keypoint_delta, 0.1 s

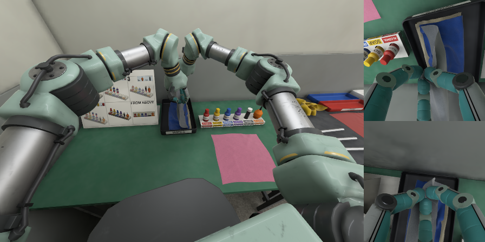R -10 296 660, -27 82 50, 88 42 -22, 2, tips 0 -8 146, 10 5 147, -6 6 146. L -1 317 478, 21 96 20, -91 27 -32, 3, tips 0 8 146, 9 -5 147, -8 -6 147. Base. Head -17 43. Camera 506, 0 69 73, 100 0 0

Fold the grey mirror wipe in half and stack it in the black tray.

R488513500503501499495497501t500504498i494497497m502496498 L489510500504500499495502496t500497498i494503497m504504498 B500500500 E500500
